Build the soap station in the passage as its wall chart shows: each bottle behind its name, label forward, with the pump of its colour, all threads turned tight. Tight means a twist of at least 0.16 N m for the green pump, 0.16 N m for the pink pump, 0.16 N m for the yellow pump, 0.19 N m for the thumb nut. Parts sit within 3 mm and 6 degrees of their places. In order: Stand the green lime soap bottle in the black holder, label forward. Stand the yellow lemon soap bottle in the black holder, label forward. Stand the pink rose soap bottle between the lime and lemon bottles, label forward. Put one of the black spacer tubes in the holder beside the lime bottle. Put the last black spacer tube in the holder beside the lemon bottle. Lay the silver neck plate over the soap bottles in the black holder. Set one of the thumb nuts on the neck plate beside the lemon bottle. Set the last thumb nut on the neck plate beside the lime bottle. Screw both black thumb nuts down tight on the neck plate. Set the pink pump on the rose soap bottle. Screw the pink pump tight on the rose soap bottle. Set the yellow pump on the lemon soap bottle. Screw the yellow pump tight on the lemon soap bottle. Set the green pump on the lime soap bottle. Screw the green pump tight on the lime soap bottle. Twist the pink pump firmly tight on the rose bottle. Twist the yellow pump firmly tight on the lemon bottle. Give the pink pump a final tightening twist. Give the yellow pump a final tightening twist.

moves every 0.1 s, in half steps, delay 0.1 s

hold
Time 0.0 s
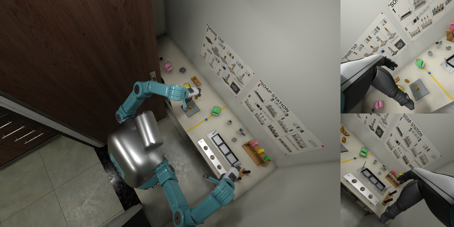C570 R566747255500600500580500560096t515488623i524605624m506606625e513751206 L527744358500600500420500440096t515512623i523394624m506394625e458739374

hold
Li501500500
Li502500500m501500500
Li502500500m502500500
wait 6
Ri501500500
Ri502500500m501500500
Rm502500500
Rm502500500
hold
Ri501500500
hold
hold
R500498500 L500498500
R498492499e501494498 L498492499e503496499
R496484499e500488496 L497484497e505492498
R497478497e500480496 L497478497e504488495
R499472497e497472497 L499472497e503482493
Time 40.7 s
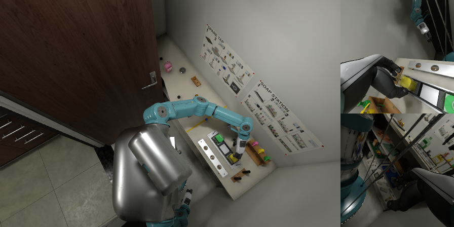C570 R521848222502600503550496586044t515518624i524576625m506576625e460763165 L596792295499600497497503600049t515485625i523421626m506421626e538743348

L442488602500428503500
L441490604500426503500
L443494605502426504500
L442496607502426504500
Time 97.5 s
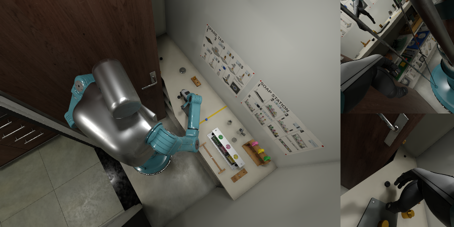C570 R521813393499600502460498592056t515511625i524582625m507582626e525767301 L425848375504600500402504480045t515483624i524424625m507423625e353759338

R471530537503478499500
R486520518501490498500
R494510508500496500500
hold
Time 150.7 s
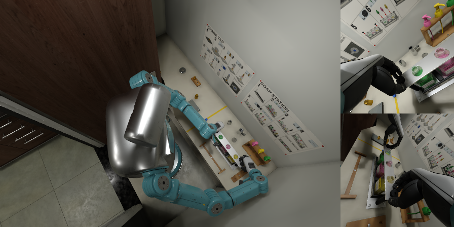C570 R608800271500600504504496600027t516526624i524568625m507568626e545740224 L573800327503600502420504440027t515474624i524433625m506432625e507763368

R500502500500504500500 L502502499500506500500
R500500500500512500500t500505500i500495500 L500500500500512500500t500495500i500504500m500504500
R499500498500524500500t500503499i499499500m500498499 L498500501500524500500t500498499i499500500m500500499
R499502498498552501500t501509497i499497499m499495497e469512446 L500500500500552500500t501489497i499504499m500504498
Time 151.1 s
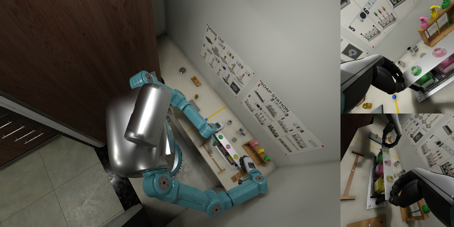C570 R608800271500600504511496599020t515529625i524564626m507564626e544740223 L573800327503600502416504445020t516471625i524436625m506435625e506763370

R499502498498578501500t502510497 L500500500500578500500t501481493i498508497m500508496
R498500499500588500500t502510497i499495498m499494497e452522444 L501500502500588500500t501478492i499510496m500510496
R498500501502588499500t502512496i499494498m500493497 L501500502500588500500
R500500500501588498500t502514495i499492497m500491496 L501498502498588501500t501478492i499510497m499510496e506458579
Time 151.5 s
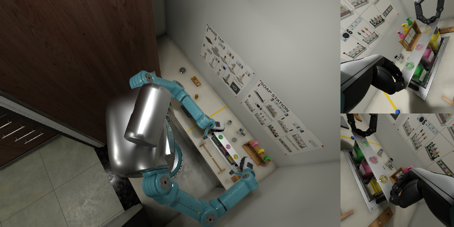C570 R608800271501600502567498574017t515532624i524564625m506564625e534745211 L573800327504600501400503506016t516468624i524437624m507436624e505759389

R500500500499590498500t502516495 L502498501498590501500
R501498502499592498500i498491497m500490496 L502500499498592501500
R502498499502592499500t502517494 L502500499498592501500t501479492m500509497
R502498499502592499500 L502500499498590501500t501480493i498509497
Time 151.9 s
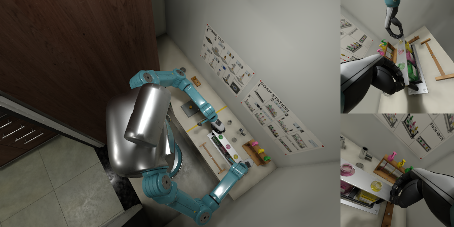C570 R608800271503600501597497525016t515532624i524564625m507563625e530751213 L573800327503600499420503560016t516468624i524438624m506437624e507751399

R502498499499590498500t502515495i499492498m499492497 L502500499500586500500t501481493
R502498499498588499500t501512496i499494498m499493497 L504500499500584500500t500482494i498508498m500508497
R502498499498588501500t501512497i499495499m499494498 L504500499501588502500
R502498499498592501500 L504500499499594502500i499508498
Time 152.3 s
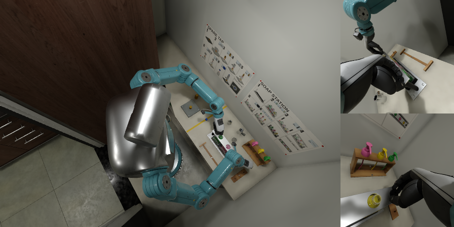C570 R608800271503600499592497460017t515531624i524564625m506563625e530758228 L573800328501600498472502596016t516468624i524437625m506437624e515741401

R501500498498596501500t501512497 L503500497498598501500t500484495i499508498m500507498
R501500498498600501500m500495498 L503500497498602501500i499507498
R499500498498582499500t501511497i499496499 L501498496500584500500t499485495
R499500498498542499500 L499498496501544502500t499486496m500506498
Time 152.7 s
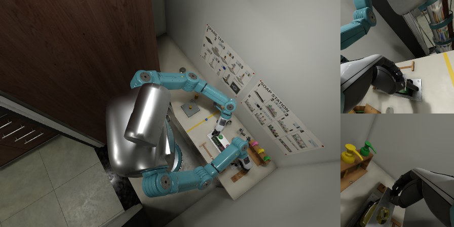C570 R608800272501600497538497408017t515531624i524563625m506563625e537753255 L573800328499600496547504588017t516468624i524437625m506437625e528736380

Rt501510497m500496499
R499500498500502500500t501511497 Lt498487496i499506498
R499500498t501513496i499495498m500495498 Lm500505498
Rt501514495 Lt498487496i499505498
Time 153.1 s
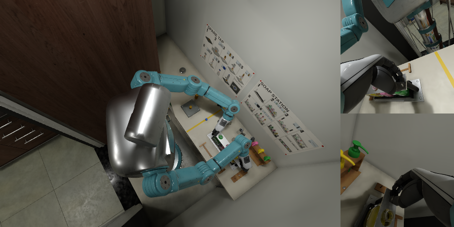C570 R608800272501600497532496405017t515531624i523563625m506563625e538752257 L573800328498600497551504586017t516469624i524437625m506437625e529735377

R499500496500496500500t500508498i500497499m500497499 Lt499493498i499503499m500503499
Rt500501500i500499500m500499500 L499500496500498500500t500499500i500501500m500501500
R499500496500490500500t500499500i500501500m500501500 L499500496500492500500t500501500i500499500m500499500
R499500498500482500500t500499500i500502500m500502500e498508476 L499500496502484499500t500501500i500498500m500498500
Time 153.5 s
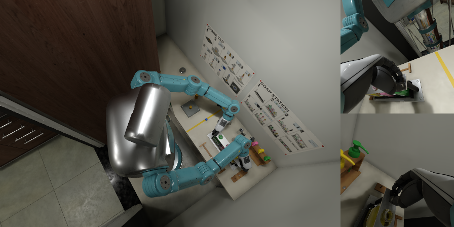C570 R608800271501600496535496406020t515529624i524564625m506563625e537753256 L573800327498600496549504587020t516471625i524437625m506436625e528736378

R501500498500462500500t500499500i500503500m500503500 L499500498502464499500t500501500i500497500m500497500
R501502498501430502500t499498500i500503500m500503500 L500502500500432500500t500501500i500497500
R498502499501408502500i500501500 L498500501500410500500t500501499e452520593
R496500499500404500500 L496500501500406500500
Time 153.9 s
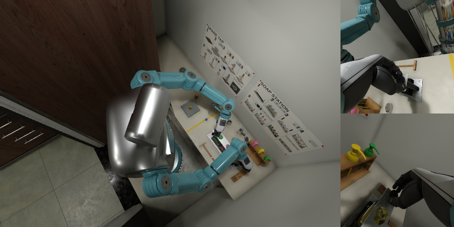C570 R608800271502600497565496424025t516526625i524567625m506566625e535756247 L573800327500600497516503599024t516472625i524434625m506433625e524738387

R498500501502408499500 L498500499498410501500t500501500
R498502501502412499500e484490407 L499500498498414501500t499501500e460516544
R498502501502414499500i500501500m500501500 L498500499498418501500i500499500m500499500
R498500501501412502500 L498500499500416500500t499501500
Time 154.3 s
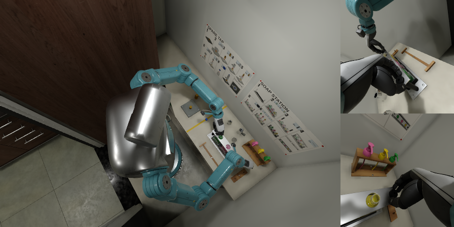C570 R608800271504600499598496480025t515526624i524566625m506567625e530758227 L573800327501600498452502588025t516474624i524433625m506433625e515741401

R498500501501408502500m500501500 L499500498500410500500
R498500501502406499500 L502498499499406498500
R498500501502406499500 L504498501499408498500
R498500501502408501500 L502500501499410498500
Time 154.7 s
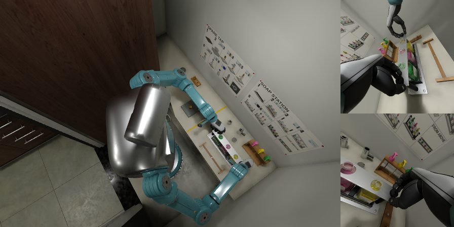C570 R608800271503600500590498544026t515526624i524567625m506568625e530751213 L573800327503600499409503541027t515474624i524432625m506432625e508750399

R500498500502412501500 L502502499502412499500
R502498499502416499500 L500502500502414501500
R502498499502414499500 L500502500502412501500
R502498499502408499500 L500502500502408499500
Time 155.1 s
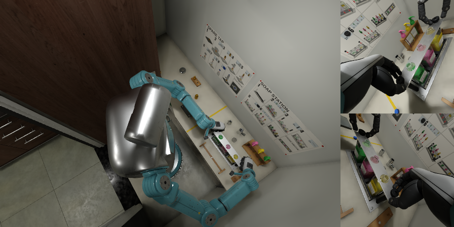C570 R608800270501600502538498592026t515526624i524568625m506568625e539742215 L573800327503600500405503470027t515474624i524432625m506432625e506761380

R501498502502424499500 L500502500502426499500e512504420
R501498502502460499500 L498502499502462501500
R500500500 L498500501
hold
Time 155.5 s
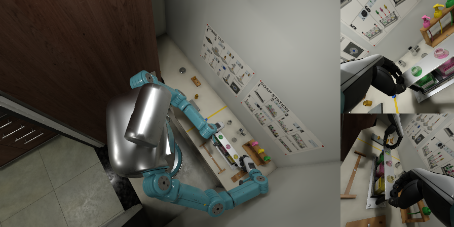C570 R608800271500600504504496600026t515526624i524568625m506568625e545739224 L573800327503600502420504440027t515474624i524432625m506432625e507762369

hold
R500500500500502500500t500505500i500497501m500495500 Lt500496500i500504500m500504500
R501500502500506500500 L502500501500504500500
R500500500500514500500t500505500i500496500m500495500 L500498500500514500500m500504500
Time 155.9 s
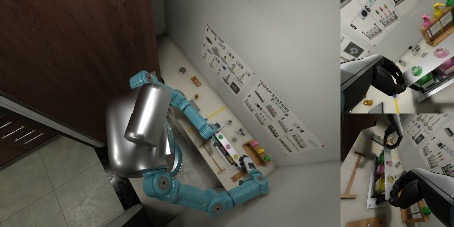C570 R608800271500600504505496600023t515528624i524567626m506565625e545739224 L573800327503600502420504440024t515473624i524434625m506434625e507762369

R500502500500524500500t501504499i500498499m500498499 L500500500500526500500t500497500i500503500m500503500
R499502498498552501500t501512496i499495498m500495497 L500500500500552500500t501491497i499504499m500504498
R499502498498578501500t502513496m500494497 L500500500500576500500t502481493i498508497m500509496
R498500501500586500500i499495499 L498500501500586500500t502477492i498509497m500510496e495478590
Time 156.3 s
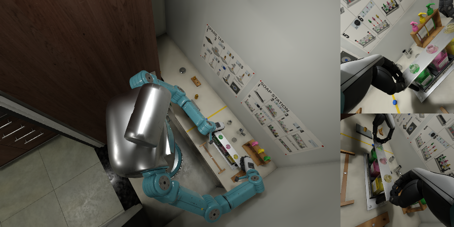C570 R608800271501600502533498594017t515532624i524564625m506564625e541741218 L573800327503600502406504466018t516470624i524437625m506437625e506762376

R498500501502584499500t502514496i499492498m499492497 L501498502498586501500t502477492i498511497m499511496
R499500502502584499500t502517494i499491497m499491496 L502500501499584502500t501478492m499511495
R499500502502588499500 L502500499500588500500t501479493i499510497
R501500502502592499500t503518494i498491497m500490496 L500500500500592500500t500481493i499509497m500509496
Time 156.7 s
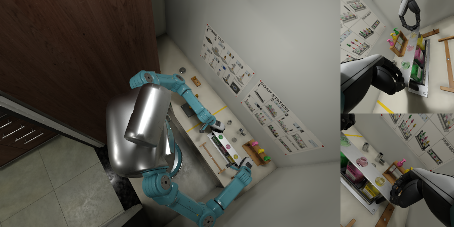C570 R608800271502600501582497557016t514532624i524563625m506564625e533744209 L573800327503600500404503528016t516469624i523438625m505438624e506756393

R502500501500594500500t503517495 L500500500499590502500t500482494i499508497m501508497
R502498499500592500500 L500500500499588502500t500484495i499507498m501507498
R502498499500590500500 L501500502498586501500t500485495i499506498
R502500499498586501500t503517495i499492498m500492497 L502500501498584501500m500507497
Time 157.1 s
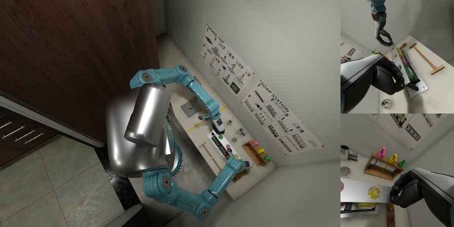C570 R608800271503600501600497494016t514532624i524563625m506563625e530753218 L573800327502600498442503582017t515469624i524438625m506437625e512744402

R502500499498586501500 L502500499500584500500t500486496i499506498
R502500499498592501500t503515495i499493498 L502500499500590500500t500487496
R502500499498596501500t503514496i499494499m499494498 L501500498501598502500t500486496
R502500499498600501500t502513496 L501500498501602502500
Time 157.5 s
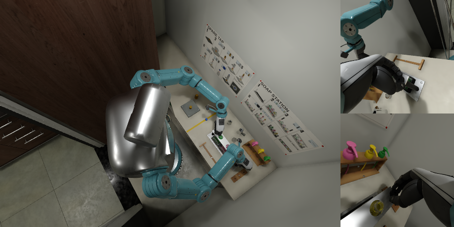C570 R608800272502600498568497427017t515531624i524563625m506563625e534757242 L573800328500600497512503599017t516469624i524437625m506437625e523738391

R500500500498588501500t502513496i499495498 L499500498498590501500
R499500498498550501500t502512496i499496498m500495498 L499498496498554501500
R499500498498516501500t502511497m500496499
Rt502512497
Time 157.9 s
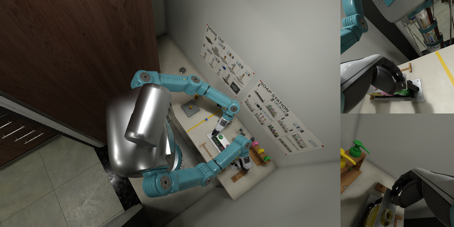C570 R608800272501600497533497406017t515531624i524563625m506563625e538752255 L573800328498600496551504586017t516469624i524437625m507437625e529735378

R499500498t502514496i499494499m500494498
Rt501510497i499496499m500496498 Lt499490497i499504498m500505498
Rt500502500i500499500m500499500 L498500499502498501500t500498500i500501500m500501500
R499500498502492499500t500499500i500501500m500501500 L498500499502494501500t500501500i500499500m500499500
R499500498502484499500t500498500i500502500m500502500e497508474 L499500498500486500500t500501500i500498500m500498500
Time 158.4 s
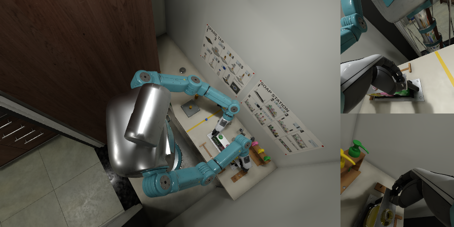C570 R608800272501600496533496406018t515530624i524564625m506563625e539751256 L573800327498600497551504586018t516470624i524437625m507437625e529735377

R499502498500468500500t500498500i500502500m500502500 L499500498500470500500t500501500i500498500m500498500
R499502498500438500500i500503500m500503500 L498502501500438500500t500501500i500498500m500498500e468516575
R500500500500412500500t500499500i500501500 L498502501500414500500
R498500499500406500500 L496500501500406500500
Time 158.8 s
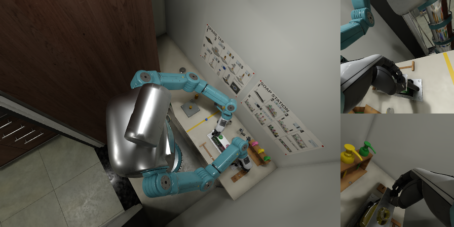C570 R608800271502600497563497422024t516527625i524567625m506566625e535756242 L574800327499600497519503598023t516472624i524434625m507434625e523738391

R498500499500408500500i500499500 L496500499500410500500m500499500
R500500500502412499500m500501500 L498500499498414501500t499501500i500499500m500499500
R501500502502414499500t500499500i500501500e490480414 L498500499498416501500m500499500e465520532
R500500500502414501500 L498500499498416501500t499501500m500499500
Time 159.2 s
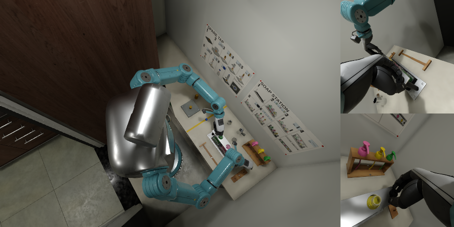C570 R608800271503600498595496470024t516527624i524566625m506567625e531757227 L573800327501600498462502593024t516472624i524434625m507433625e516739401

R500498500502412501500 L499500498500412500500t500501500
R500498500502408499500 L502498499499408498500t500501500
R500500500502410499500 L504498501499408498500
R501498498502412501500 L502500501499412498500
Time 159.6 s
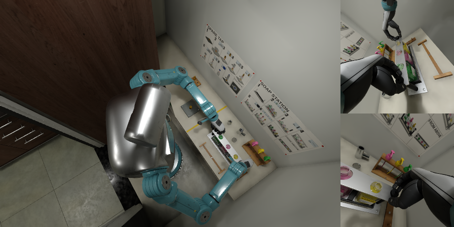C570 R608800271503600500594497534026t515526625i524567625m506567625e531750212 L572800327502600498414503552026t516473624i524433625m507433625e509748400

R504498499502416501500 L502502499502414499500
R504498499502418499500 L502502499502416499500
R504498499502416499500 L500502500502414499500
R502498501500412500500 L498502501502412501500e511518408
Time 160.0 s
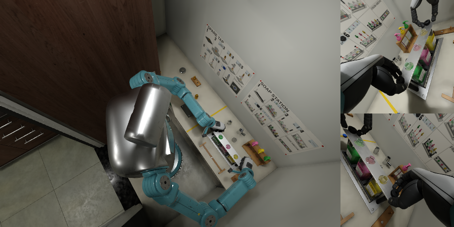C570 R608801271501600502556498583026t515526625i524567625m506568625e536742211 L573800327504600500400504491026t515474624i524433625m507432625e507758387

R501498502502416499500 L500502500502416501500
R501498504502448499500 L499500498502448501500
hold
hold
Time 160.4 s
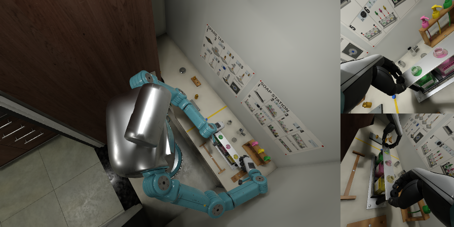C570 R608800271500600504505496600026t515526625i524567625m506568625e545738224 L573800327503600502420503440026t515474624i524433625m507432625e508761370

R499500498500500500500 L500502500500500500500
L500502500
hold
Rt500504500i500497500m500497500 Lt500497500i500502500m500503500
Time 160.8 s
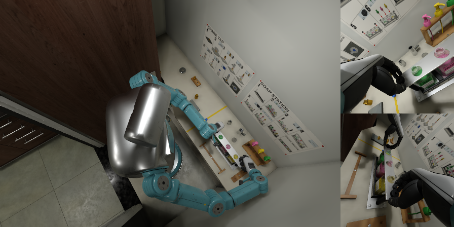C570 R608800271500600504504496600026t515526625i524567625m506568625e545738224 L573800327503600502420503440026t515474624i524433625m507432625e508761370

R500498500499502498500t500506500i500496500m500495500 L500500500500502500500t500495500i500504500m500505500
R502498499500506500500i500496500m500495500 L502500499500506500500
R502498499500514500500t500503499i499499500m500499499 L502498499500514500500i500504500m500503500
R502500499500526500500t500511497i499496499m500496498 L500498500500526500500t501490497i499503499m499504498
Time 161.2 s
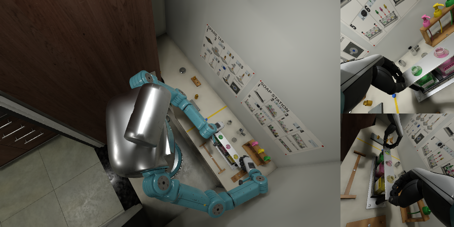C570 R608800271500600504508496600020t516529625i524564625m506564626e544739222 L573800327503600502418503442020t515471625i524436625m507436625e508761371

R500502500498550501500t501518493i498493497m500493496 L500500500500550500500t502480493i498507498m499509496
R500500500498574501500t501517494m500493497e464508435 L500500500500574500500t502478492i498508497e496484580
R498500501500582500500t502517494i499491497m500492497 L501500502500582500500t501482493
R501500502502580499500t502519494i499489497m500491497e468512463 L502500501500580500500t501482494i499509497m500510496
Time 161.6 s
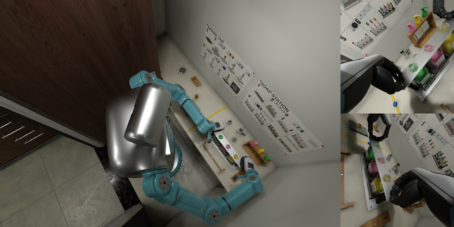C570 R608800271501600502547498588016t515532624i523564625m506563624e537740211 L573800327503600501402504480016t516468624i523437625m506437625e507759386

R501500502502580499500t502521493i498488497m500490496 L502498501498580501500t500482494
R501500502502584499500i498490497 L502498501498584501500m500509497
R501500502500588500500t503519494m499491497 L502500499498588501500i499508498
R502498499500590500500t503518494i499492497m499492497 L500500500500588500500t500482494i499507498m500508497
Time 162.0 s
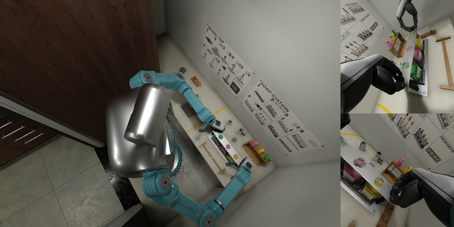C570 R608800271502600501585497553016t514532624i524563625m507563624e533744209 L573800327503600499406503533016t516469624i524437625m506437625e507753397

R502500499499588498500t503516495i499493498m499493498 L500500500499586502500t500483495
R502500499499586498500t503515495i499494498 L502500499499584502500t500484495
R502498499500586500500t503515496m500494498 L502500501500582500500i499506498m500507497
R504500499498584501500t503514496 L502500501500582500500t500485495
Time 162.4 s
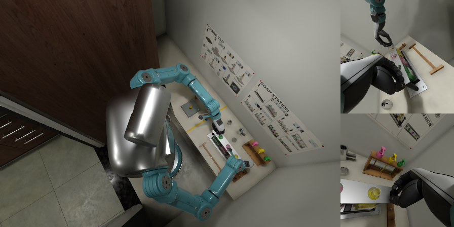C570 R608800271504600500599497484016t515531624i524563625m506563625e532754223 L573800327501600498450503587017t516469624i524437625m506437625e516739402

R504500499498588501500t503513496m500495498 L502500499500588500500
R502500499498596501500i499495499m500496498 L502500499498596501500t499486496
R502500499499600502500t502513496e532480607 L501500498499600502500t499485495
R502500499499600502500i499496499 L501500498501600502500
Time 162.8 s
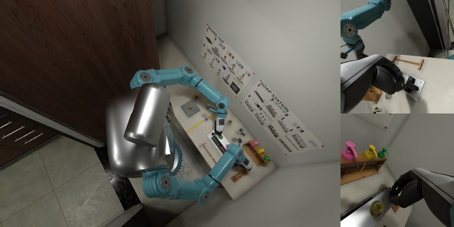C570 R608800272503600498568497426017t515531624i524563625m506562625e537755244 L573800328500600497514503599017t516469624i524437625m506437625e525737388

R502500499498570501500 L499500496500570500500
R499500498 L499498496500530500500
R499500498499506502500t504514496
R499500498
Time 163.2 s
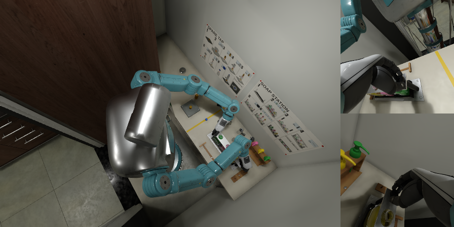C570 R608800272502600497534497406017t514531624i524563625m506563625e540751254 L573800328499600496551504586017t516469624i524437625m506437625e529734378

hold
Rt503512497 Lt499487496i499506498m500506497
R499500498500498500500t501505499i500498500m500498500 Lt499494498i500503499m500503499
R499500498500496500500t500499500i500501500m500501500 L499500498501496502500t500501500i500499500m500499500
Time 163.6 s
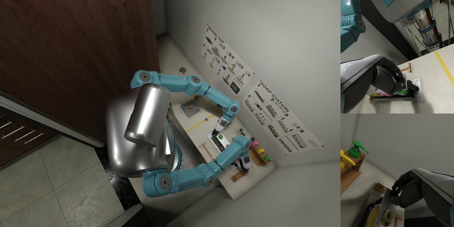C570 R608800272501600497533496406017t515531624i524563625m506563625e540751254 L573800328499600497551503586017t516469624i524437625m506437625e529734377

R501500498501490502500t500499500i500501500m500501500 L499500498501490502500t500501500i500499500m500499500
R501500498501480502500t500499500i500502500m500502500 L498500499501480502500t500501500i500498500m500498500
R499500498500450500500t500499500i500503500m500503500 L498500499502452501500t499502500i500498500m500498500
R499502498500420500500t500499500i500502500 L498502501502420499500e458516594
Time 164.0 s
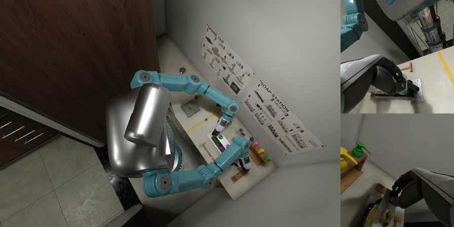C570 R608800271501600497541497409021t515528625i524564625m506564625e539752251 L574800327498600497544504589021t517471624i524435625m506436625e528735380

R498502499500406500500 L496500501500406500500
R498500499500408500500t499500499e480504398 L496500501498408501500t500501500m500499500
R498500499500412500500 L498502499498412501500t500501500m500498500e461508556
R499502498501416502500 L498500499498416501500t500502500i500499500
